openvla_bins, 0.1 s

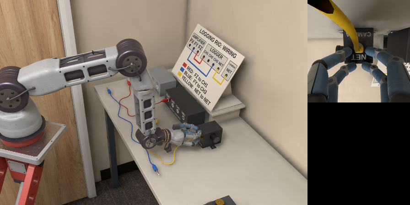R 190 139 1597, 87 -2 49, -43 -51 75, 26, tips 19 -21 145, 18 21 146, -18 14 146, -18 -13 145. Base. Camera 1098, 0 -82 -57

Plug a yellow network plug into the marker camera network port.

128 128 128 128 128 128 56 128 128 128 128 126 129 128 128 128 128 127 128 128 128 128
